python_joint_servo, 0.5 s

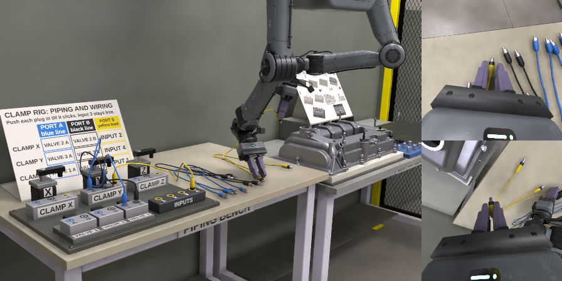R joints -25 15 -31 117 -10 -74 -6, 243 -69 194, 16 18 -97, -77 64 0, 12. L joints -10 3 -20 63 -11 -98 11, 113 198 24, -66 26 -70, 36 93 0, 20. Torso joints 772. Base. Camera -997 1510 537, 70 -68 -22, -69 -72 2
right.servo_j([-0.441, 0.270, -0.542, 2.037, -0.179, -1.285, -0.097])
right.gripper.move(0.012)
left.servo_j([-0.180, 0.049, -0.343, 1.096, -0.195, -1.705, 0.185])
left.gripper.move(0.020)
torso.move(0.772)
base.move(0.000, 0.000, 0.000)

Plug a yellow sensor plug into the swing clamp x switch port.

right.gripper.move(0.000)
left.servo_j([-0.169, 0.046, -0.347, 1.067, -0.192, -1.685, 0.187])
left.gripper.move(0.000)
